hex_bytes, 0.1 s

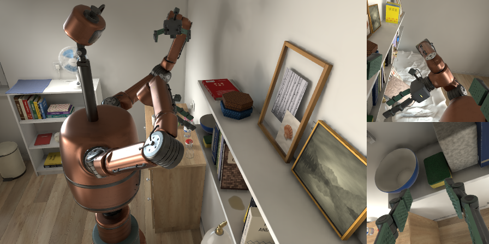R 55 661 1057, 72 65 25, 15 20 -97, 59. L -44 321 1244, 0 17 -99, -100 5 1, 138. Camera 802, 2 53 85, 100 -3 0

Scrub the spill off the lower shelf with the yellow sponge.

7D080B8A27A47EA79E6BA800800800800800800000
